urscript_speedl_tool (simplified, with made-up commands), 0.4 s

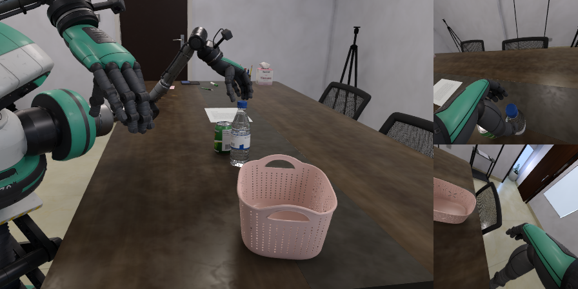R -149 136 510, 0 100 0, 83 0 -55, 96, tips 15 -12 123, 21 106 124, 4 106 125, -13 107 122, -28 104 102. L 83 212 1073, 28 92 -28, -72 0 -70, 61, tips 15 -8 125, 21 -83 126, 4 -84 126, -12 -85 122, -27 -84 110. Camera 444, 1 33 94, 100 -2 0

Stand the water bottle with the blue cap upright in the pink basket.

right: speedl(in_tool([0.000, 0.000, 0.000, 0.00, 0.00, 0.00]), a=5)
right: rq_move(0)
right: set_thumb([0.000, 0.000, 0.000])
right: set_index([0.000, 0.000, 0.000])
right: set_middle([0.000, 0.000, 0.000])
right: set_ring([0.000, 0.000, 0.000])
right: set_little([0.000, 0.000, 0.000])
left: speedl(in_tool([-0.011, -0.001, 0.041, 0.00, 0.00, 0.00]), a=5)
left: rq_move(185)
left: set_thumb([0.000, -0.031, 0.000])
left: set_index([0.000, 0.040, 0.000])
left: set_middle([0.000, 0.041, 0.000])
left: set_ring([0.000, 0.041, 0.000])
left: set_little([0.000, 0.039, 0.000])
